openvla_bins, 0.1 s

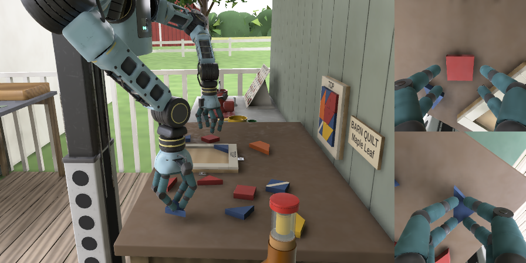R -52 165 816, 3 96 29, -90 15 -41, 6, tips 19 -10 130, 19 12 130, -19 12 130, -19 -12 130. L 51 -19 1383, 3 96 30, 59 22 -78, 58, tips 19 37 131, 19 -37 131, -19 -37 131, -19 37 131. Base. Camera 446, -3 -96 -29

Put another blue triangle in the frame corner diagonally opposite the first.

128 121 141 128 124 127 0 128 128 128 128 128 128 128 128 128 128 128 128 128 128 128 128 128 128 132 128 128 128 128 128 128 128 128 128 128 128 128 128 128 128
